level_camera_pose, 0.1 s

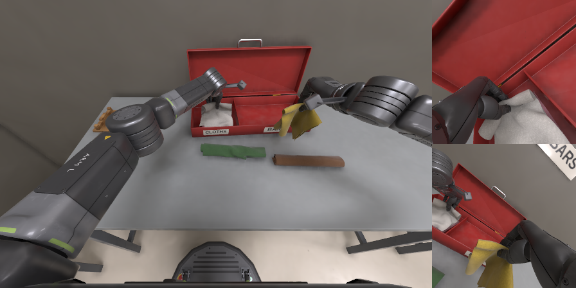R 267 310 414, -2 91 40, -4 -41 91, 0, tips 14 37 126, 20 52 126, 3 52 127, -13 47 121, -28 48 109. L 4 469 628, 0 100 9, 1 9 -100, 0, tips 15 -38 126, 23 -52 126, 4 -51 126, -13 -47 122, -27 -49 109. Base. Head 0 49. Camera 1397, 0 77 64, 100 0 0
R567577354498591540496459591000t500500500i500500500m500500500r500500500l500500500 L501617407500600509501509400000t500500500i500500500m500500500r500500500l500500500 B500500500 E500500

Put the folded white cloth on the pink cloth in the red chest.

R567577354498591540496460591000t503527489i500486495m501490495 L501617409500599517501517401000t500490496i498501499m500501498r500495500l500495500
